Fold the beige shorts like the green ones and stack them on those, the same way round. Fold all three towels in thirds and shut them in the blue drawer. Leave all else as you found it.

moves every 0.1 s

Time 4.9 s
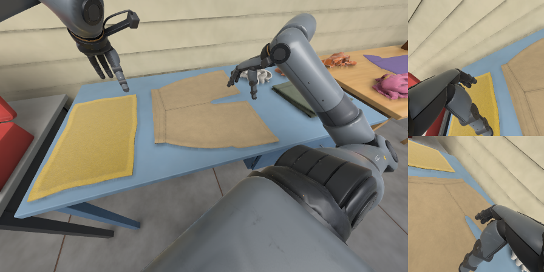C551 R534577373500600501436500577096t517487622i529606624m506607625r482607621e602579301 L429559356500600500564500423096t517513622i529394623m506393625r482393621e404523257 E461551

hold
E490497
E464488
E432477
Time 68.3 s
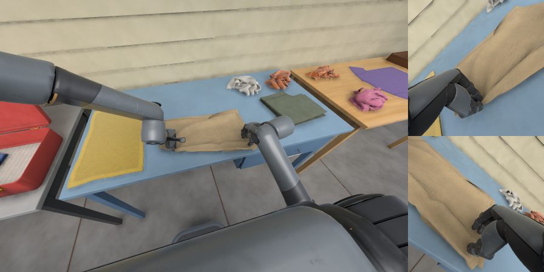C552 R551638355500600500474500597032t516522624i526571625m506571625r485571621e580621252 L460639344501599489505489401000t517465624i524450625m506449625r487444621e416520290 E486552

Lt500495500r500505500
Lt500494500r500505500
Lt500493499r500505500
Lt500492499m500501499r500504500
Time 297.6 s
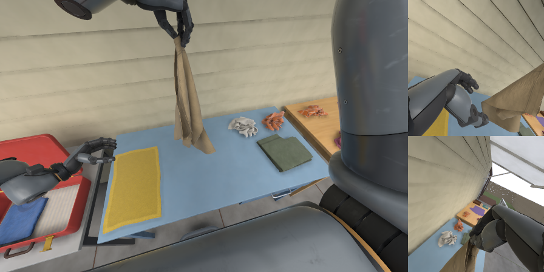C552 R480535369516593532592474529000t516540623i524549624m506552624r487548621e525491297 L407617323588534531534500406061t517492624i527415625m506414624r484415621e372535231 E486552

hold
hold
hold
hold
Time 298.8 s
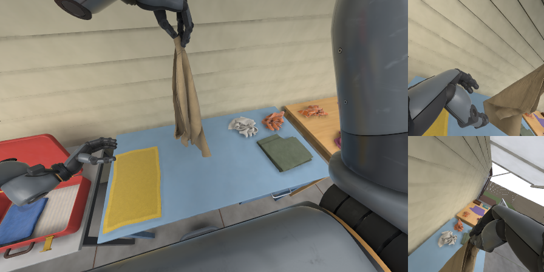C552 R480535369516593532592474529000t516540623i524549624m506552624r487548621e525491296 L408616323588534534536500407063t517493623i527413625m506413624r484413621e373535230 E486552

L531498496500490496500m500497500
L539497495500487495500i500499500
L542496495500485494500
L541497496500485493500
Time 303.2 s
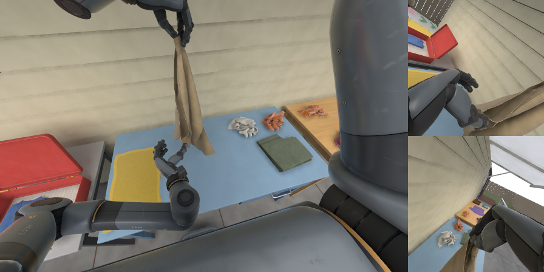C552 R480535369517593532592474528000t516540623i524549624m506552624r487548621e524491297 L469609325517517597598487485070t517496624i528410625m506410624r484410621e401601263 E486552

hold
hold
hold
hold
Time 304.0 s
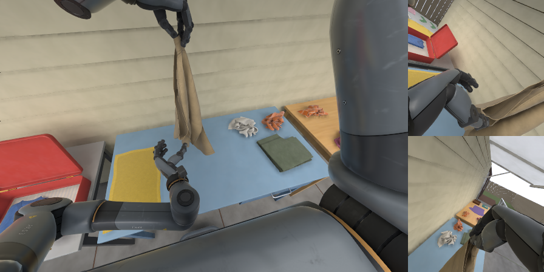C552 R480535369517593532592474528000t516540623i524549624m506552624r487548621e524491297 L469609325517517597598487485070t517496624i528410625m506410624r484410621e401601263 E486552

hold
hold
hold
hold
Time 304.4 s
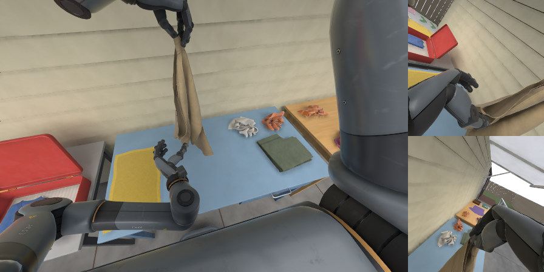C552 R480535369517593532592474528000t516540623i524549624m506552624r487548621e524491297 L469609325517517597598487485070t517496624i528410625m506410624r484410621e401601263 E486552

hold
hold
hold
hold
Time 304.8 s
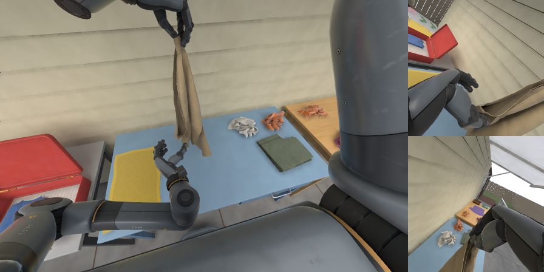C552 R480535369517593532592474528000t516540623i524549624m506552624r487548621e524491297 L469609325517517597598487485070t517496624i528410625m506410624r484410621e401601263 E486552

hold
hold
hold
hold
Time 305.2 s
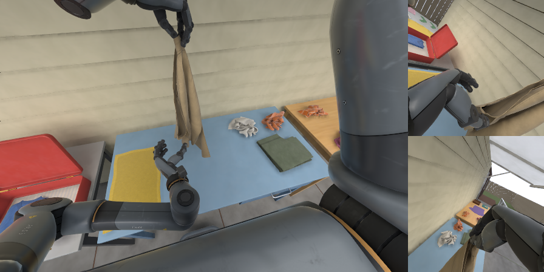C552 R480535369517593532592474528000t516540623i524549624m506552624r487548621e524491297 L469609325517517597598487485070t517496624i528410625m506410624r484410621e401601263 E486552

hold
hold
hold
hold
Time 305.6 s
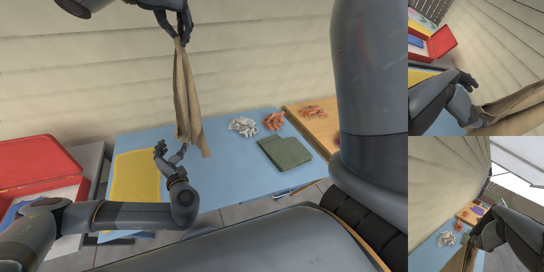C552 R480535369517593532592474528000t516540623i524549624m506552624r487548621e524491297 L469609325517517597598487485070t517496624i528410625m506410624r484410621e401601263 E486552

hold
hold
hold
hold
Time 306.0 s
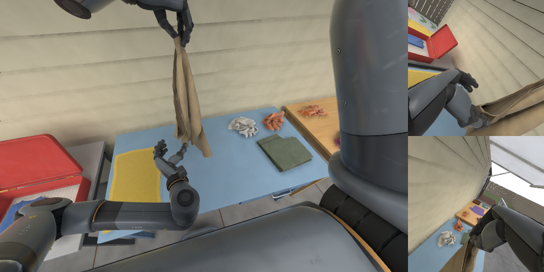C552 R480535369517593532592474528000t516540623i524549624m506552624r487548621e524491297 L469609325517517597598487485070t517496624i528410625m506410624r484410621e401601263 E486552

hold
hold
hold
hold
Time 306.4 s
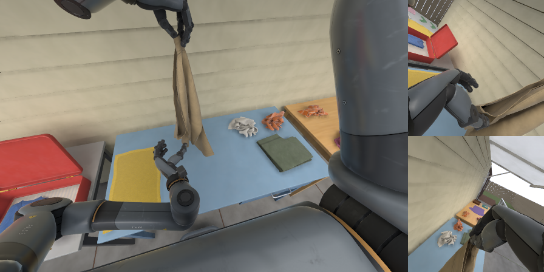C552 R480535369517593532592474528000t516540623i524549624m506552624r487548621e524491297 L469609325517517597598487485070t517496624i528410625m506410624r484410621e401601263 E486552

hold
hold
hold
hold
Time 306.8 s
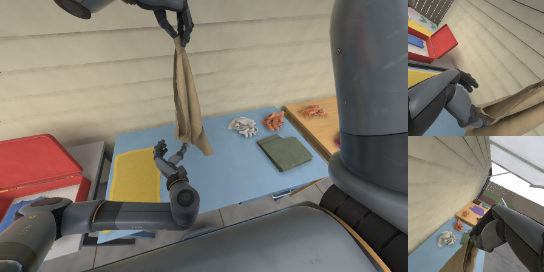C552 R480535369517593532592474528000t516540623i524549624m506552624r487548621e524491297 L469609325517517597598487485070t517496624i528410625m506410624r484410621e401601263 E486552

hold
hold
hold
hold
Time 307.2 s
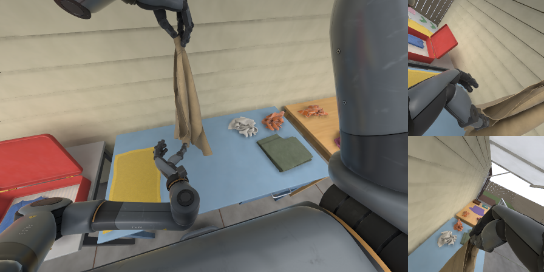C552 R480535369517593532592474528000t516540623i524549624m506552624r487548621e524491297 L469609325517517597598487485070t517496624i528410625m506410624r484410621e401601263 E486552

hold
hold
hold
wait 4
L501501504i500501500r500502500
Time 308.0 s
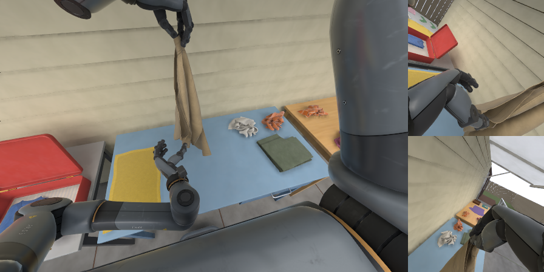C552 R480535369517593532592474528000t516540623i524549624m506552624r487548621e524491297 L469609325517517597598487485070t517496624i528410625m506410624r484410621e401601263 E486552

L502502509t500494500i500504500m500502500
L504503515t500499500i500502500
L505504519t500496500i500503500m500502500
L505504521t500501500i500499500
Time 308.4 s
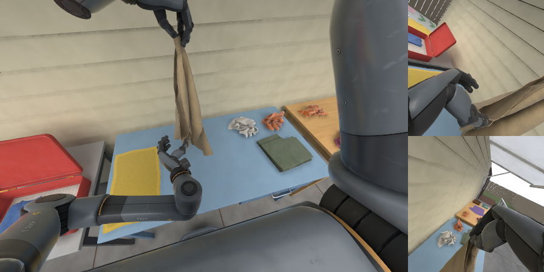C552 R480535369517593532592474528000t516540623i524549624m506552624r487548621e524491297 L470610332517517597598487485064t517493624i527413625m506412624r484412621e403601265 E486552

L505504522
L504505521i500499500
L504504519
L504503515
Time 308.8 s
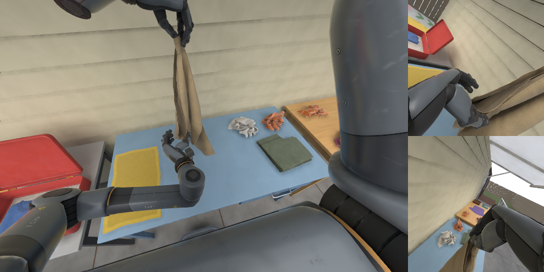C552 R480535369517593532592474528000t516540623i524549624m506552624r487548621e524491297 L472612341517517597598487485065t517494624i527412625m506412624r484412621e406601269 E486552

L503502511
L502501506
hold
hold
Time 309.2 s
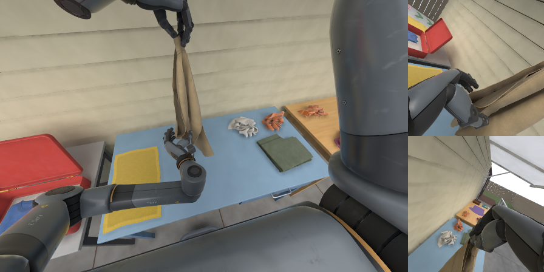C552 R480535369517593532592474528000t516540623i524549624m506552624r487548621e524491297 L473613343517517597598487485065t517494624i527412625m506412624r484412621e407600270 E486552

hold
hold
hold
hold
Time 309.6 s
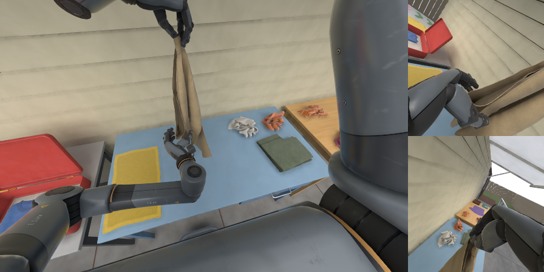C552 R480535369517593532592474528000t516540623i524549624m506552624r487548621e524491297 L472613343517517597598487485065t517494624i527412625m506412624r484412621e407600270 E486552

hold
hold
hold
hold
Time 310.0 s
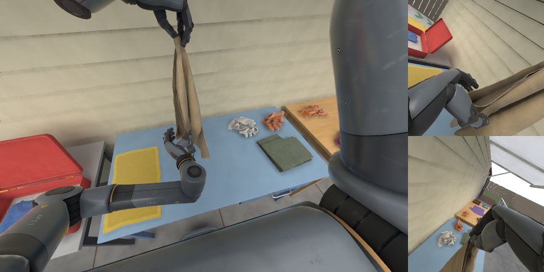C552 R480535369517593532592474528000t516540623i524549624m506552624r487548621e524491297 L472613343517517597598487485065t517494624i527412625m506412624r484412621e407600270 E486552

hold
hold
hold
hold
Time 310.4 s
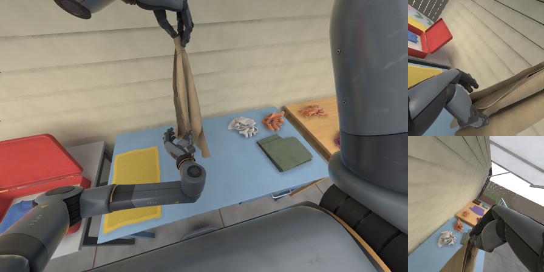C552 R480535369517593532592474528000t516540623i524549624m506552624r487548621e524491297 L472613343517517597598487485065t517494624i527412625m506412624r484412621e407600270 E486552

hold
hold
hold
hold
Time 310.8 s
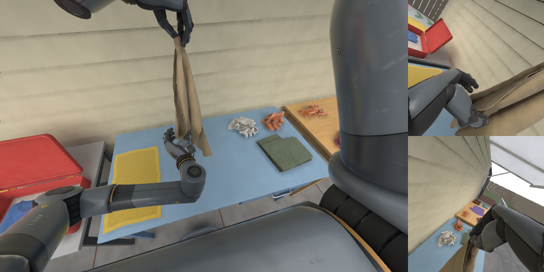C552 R480535369517593532592474528000t516540623i524549624m506552624r487548621e524491297 L472613343517517597598487485065t517494624i527412625m506412624r484412621e407600270 E486552

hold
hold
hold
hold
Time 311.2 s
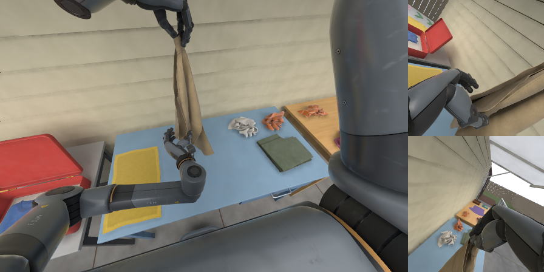C552 R480535369517593532592474528000t516540623i524549624m506552624r487548621e524491297 L472613343517517597598487485065t517494624i527412625m506412624r484412621e407600270 E486552

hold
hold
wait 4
L500500500i500502500m500502500r500501500
L499501500t500496500i500505500m500505500r500504500
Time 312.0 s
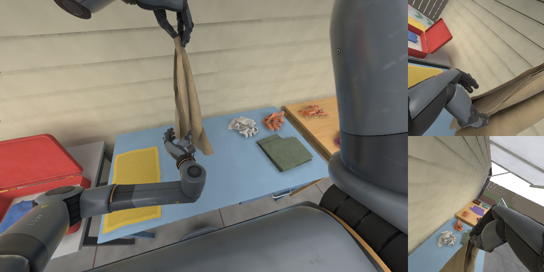C552 R480535369517593532592474528000t516540623i524549624m506552624r487548621e524491297 L472613343517517597598487485064t517494624i527413625m506413624r484413621e407600270 E486552

L499501500m500505500r500504500
L499501500i500505500m500505500r500504500
L499501500t500497500i500505500m500505500r500505500
L499501500t500497500i500505500m500505500r500505500
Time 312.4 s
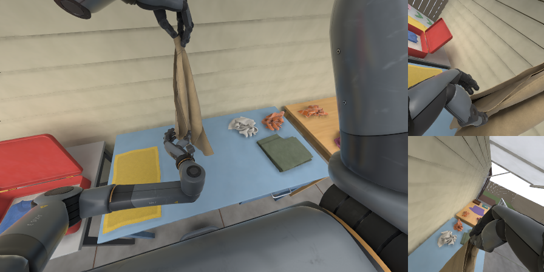C552 R480535369517593532592474528000t516540623i524549624m506552624r487548621e524491297 L472614344517517597598487485053t517490624i527420625m506420624r484418621e406600270 E486552

Lt500497500i500505500m500505500r500505500
Lt500496500i500505500m500505500r500505500
Lt500496500i500505500m500505500r500505500
Lt500496500i500505500m500505500r500505500
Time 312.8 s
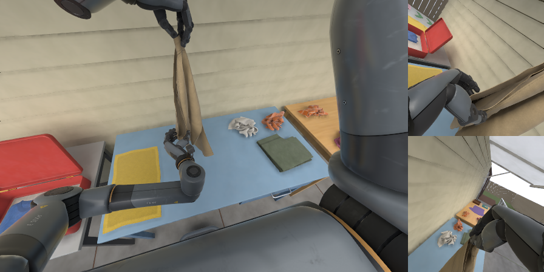C552 R480535369517593532592474528000t516540623i524549624m506552624r487548621e524491297 L472614344517517597598487485043t517485624i526426625m506426624r485424621e406600270 E486552

Lt500496500i500505500m500505500r501506500
Lt500495500i500505500m500505500r501506500
Lt500495500i500505500m500505500r501506500
Lt500495500i500505500m500505500r501506500
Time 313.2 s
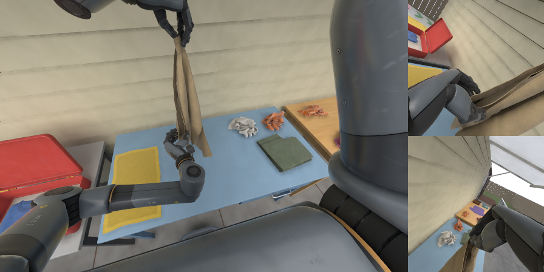C552 R480535369517593532592474528000t516540623i524549624m506552624r487548621e524491297 L472614344517517597598487485032t517480624i525432625m506432624r485431621e406600270 E486552

Lt500495500i500505500m500505500r501506500
Lt500494500i500505500m500505500r501506499
Lt500494500i500505500m500505500r501506499
Lt500494500i500505500m500505500r501506500
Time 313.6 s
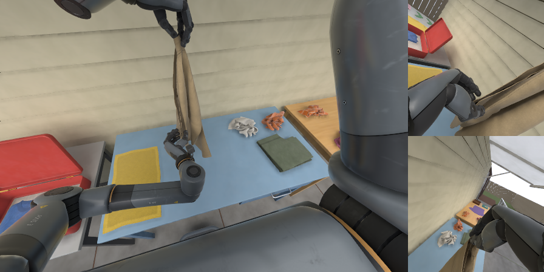C552 R480535369517593532592474528000t516540623i524549624m506552624r487548621e524491297 L472614344517517597598487485019t517474624i525438625m506438625r486439621e406600270 E486552

Lt500494500i500505500m500505500
Lt500494500i500505500m500505500r500505500
Lt500494500i499505500m500505500r501506500
Lt500494500i499505500m500505500r501506500
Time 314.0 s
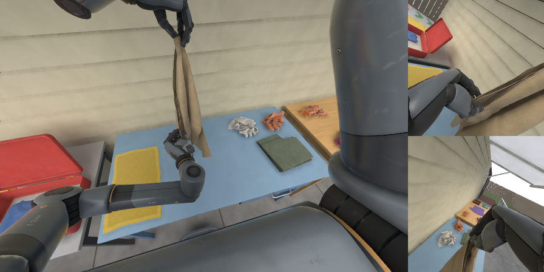C552 R480535369517593532592474528000t516540623i524549624m506552624r487548621e524491297 L472614344517517597598487485007t517467624i524443625m506444625r487445621e406600270 E486552

Lt500494500i499506500m500505500r500506500
Lt500494500i499506500m500505500r501506499
Lt500493500i499507499m500506500
Lt500491499m500506499
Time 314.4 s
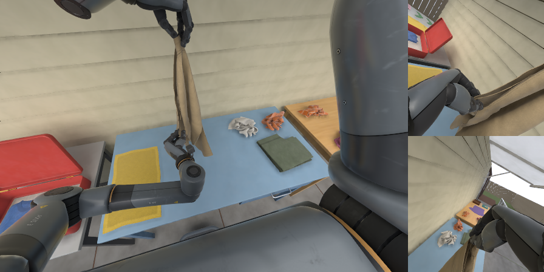C552 R480535369517593532592474528000t516540623i524549624m506552624r487548621e524491297 L472614344517517597598487485001t517465625i524447626m506448626r487452621e406600270 E486552

Lt500489497i499507498m500504498
Lt502476492i499514495m500508496
Lt504467486i498519492m500511494
Lt504465484i498521491m500513494
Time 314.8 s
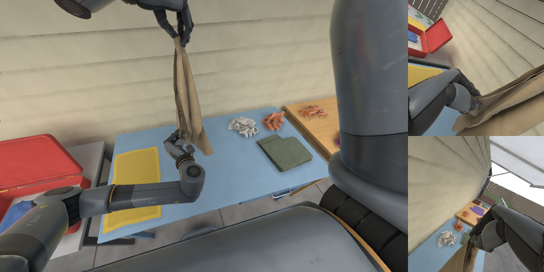C552 R480535369517593532592474528000t516540623i524549624m506552624r487548621e524491297 L472614344517517597598487485000t517464625i524448625m506448626r487452620e406600270 E486552

Lt504465484
hold
Lt504464484
hold
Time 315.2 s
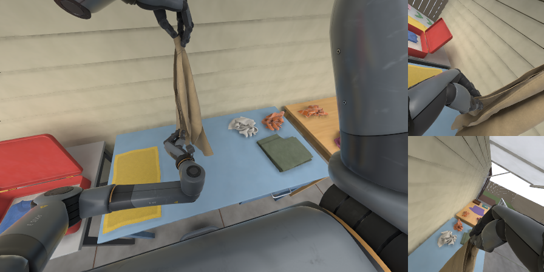C552 R480535369517593532592474528000t516540623i524549624m506552624r487548621e524491297 L472614344517517597598487485000t517464625i524449625m506448627r487452620e406600270 E486552

hold
hold
hold
hold
hold
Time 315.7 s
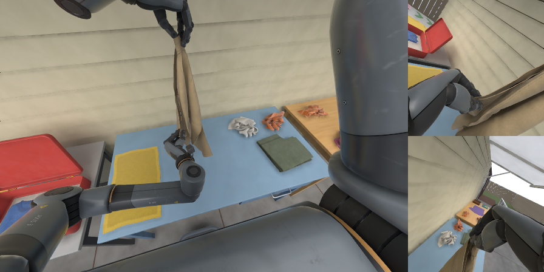C552 R480535369517593532592474528000t516540623i524549624m506552624r487548621e524491297 L472614344517517597598487485000t517464625i524449625m506448627r487452620e406600270 E486552

hold
hold
hold
hold
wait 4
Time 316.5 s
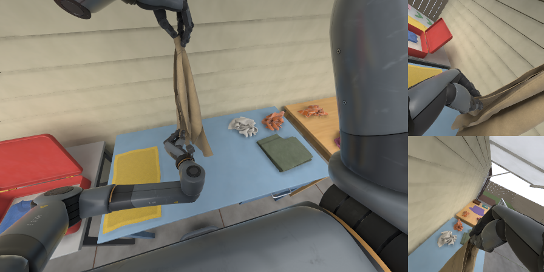C552 R480535369517593532592474528000t516540623i524549624m506552624r487548621e524491297 L472614344517517597598487485000t517464625i524449625m506448627r487452620e406600270 E486552

hold
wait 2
R501499499500498500500 L498499500500503501500
R502499500500497499500 L495499500500507501500
R502499500500496499500 L491498500500511502500
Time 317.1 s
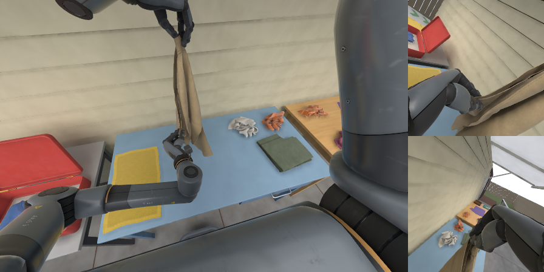C552 R481535369516593532591473531000t516540623i524549624m506552624r487548621e525490296 L471614344522518596597488480000t517464625i524449625m506448627r487452620e403598269 E486552

R502500499500494499500 L489497501499514503500
R503500499501493498500 L488496501499515503500e468468493
R504500500501494498500 L488496501499515503500e470462496
R505501500501494499500 L488495501499515503500e472463492
